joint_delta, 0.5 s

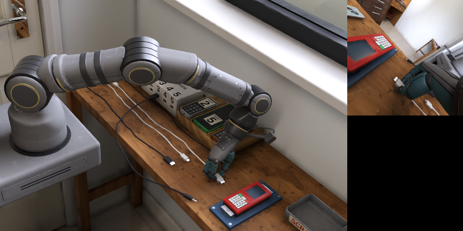R joints 42 65 20 59 146 -94 -19, 405 -290 812, 0 0 -100, -100 0 0, 10, tips 13 28 104, 15 51 105, 3 51 105. Torso joints 530. Base. Camera -267 -941 1689, 50 63 -60, 81 -59 5

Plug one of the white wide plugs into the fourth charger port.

R500501500500500501500490t501517493i503488495m500493497 B500500500
